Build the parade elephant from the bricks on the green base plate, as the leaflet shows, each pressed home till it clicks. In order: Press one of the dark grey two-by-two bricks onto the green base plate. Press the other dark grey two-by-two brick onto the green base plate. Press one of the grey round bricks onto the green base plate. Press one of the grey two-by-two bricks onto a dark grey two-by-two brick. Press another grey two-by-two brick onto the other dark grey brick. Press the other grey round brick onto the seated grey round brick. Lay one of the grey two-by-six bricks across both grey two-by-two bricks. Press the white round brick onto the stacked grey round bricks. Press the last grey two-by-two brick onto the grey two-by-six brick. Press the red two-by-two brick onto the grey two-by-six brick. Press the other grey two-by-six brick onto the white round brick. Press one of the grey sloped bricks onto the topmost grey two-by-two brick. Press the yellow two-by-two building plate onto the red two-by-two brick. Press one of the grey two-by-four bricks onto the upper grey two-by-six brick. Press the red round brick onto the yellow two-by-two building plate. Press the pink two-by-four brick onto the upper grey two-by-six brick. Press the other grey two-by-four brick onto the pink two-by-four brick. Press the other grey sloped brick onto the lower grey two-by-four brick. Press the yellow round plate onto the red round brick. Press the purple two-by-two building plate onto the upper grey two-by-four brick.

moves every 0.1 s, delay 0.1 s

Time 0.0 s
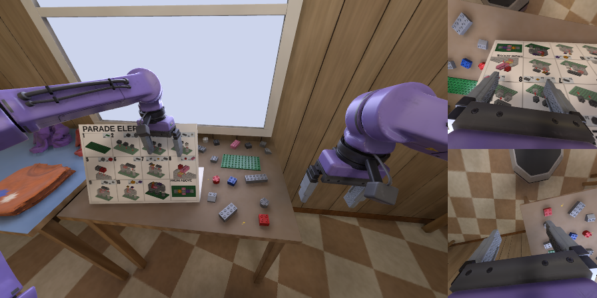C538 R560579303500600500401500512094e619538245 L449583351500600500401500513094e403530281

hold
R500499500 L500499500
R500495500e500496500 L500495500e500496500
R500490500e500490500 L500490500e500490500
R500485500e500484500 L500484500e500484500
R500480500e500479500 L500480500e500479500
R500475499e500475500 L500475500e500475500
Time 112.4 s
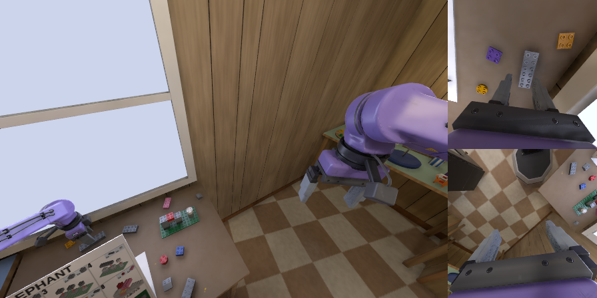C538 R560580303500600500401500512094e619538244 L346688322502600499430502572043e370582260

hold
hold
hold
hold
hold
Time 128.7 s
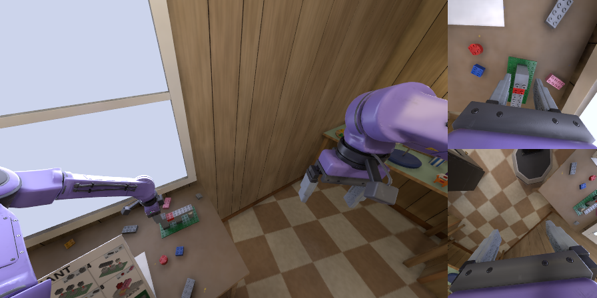C538 R560580303500600500401500512094e619538244 L419668337500600501454499589047e385556284

L435504459500500500495
L436512458499500500500e474502450
L437515459e493481470
L433513462499499501500e508466489
L429512467499495501500e512469499
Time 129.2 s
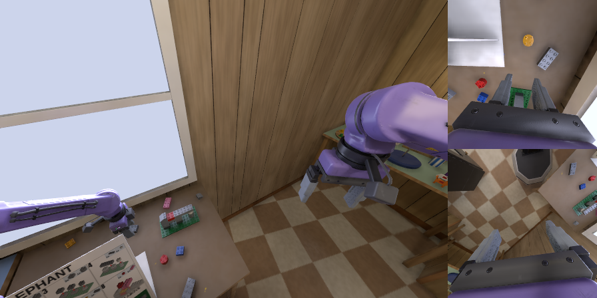C538 R560579303500600500401500512094e619538244 L393671321501600501455500589042e376554266

L426511475501479500500e511479505
L426511482502462498500e508490509
L429510491503449498500e504500510
L434509497504442498500e499508507
L441508503504439498500
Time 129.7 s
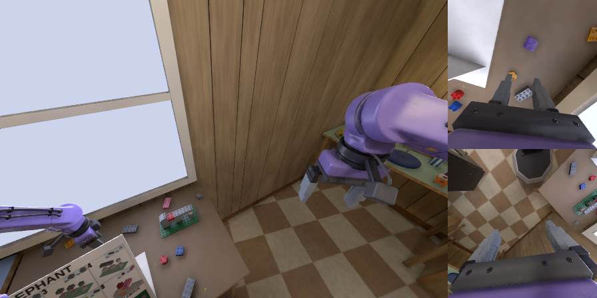C538 R560580303500600500401500512094e620538244 L364676313502600504416500555042e379551268

L445508505505438499500
L446507507505439500500
L446508508505439501500
L443508509505439501500
L442510509505439502500
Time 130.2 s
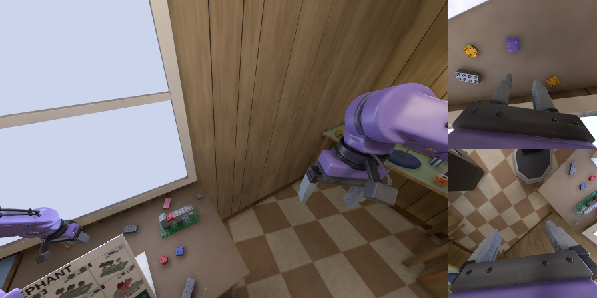C538 R560580303500600500401500512094e619538244 L340680316496599510405500469042e377559272

L440514509505443503500
L442520509504450503500e498548513
L454525507503464503500e498550509
Re500500499 L469527503502478502500e499546505
L484520500e500530502
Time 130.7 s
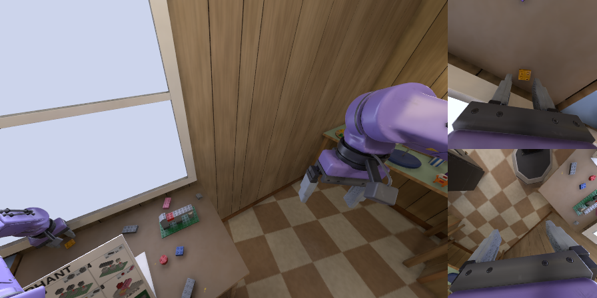C538 R560580303500600500401500512094e619538244 L319688319487599509443500418042e376576277

L493511499
hold
hold
hold
hold
L502502501
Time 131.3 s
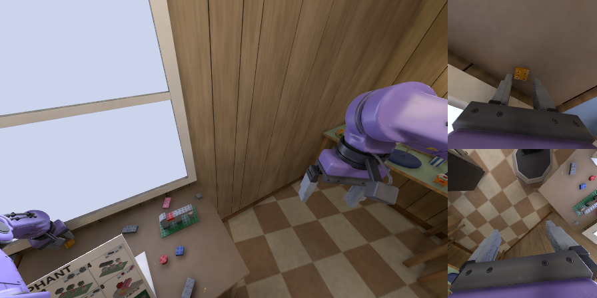C538 R560579303500600500401500512094e619538244 L317690319486598510446500416042e376580277

L503503501
L503507501
L502510501
L501512501
L500513500
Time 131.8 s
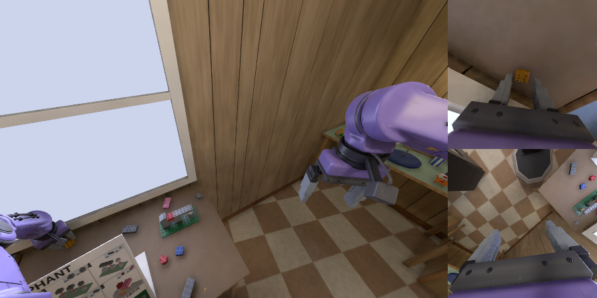C538 R560579303500600500401500512094e619538244 L318693320485598510445500416042e377583278

L500513500
L500513499
L500509500
L500505499500500500477
hold
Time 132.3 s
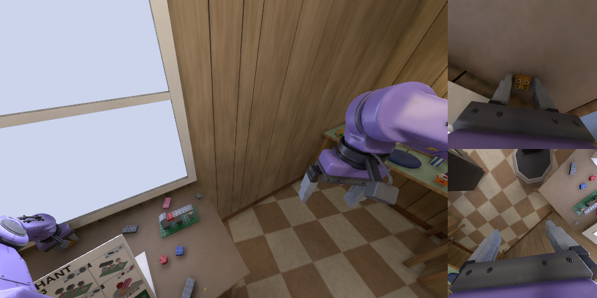C538 R560579303500600500401500512094e619538244 L318698319486599509445500416042e378588279

hold
hold
hold
hold
L501497501
L505485502500499500500
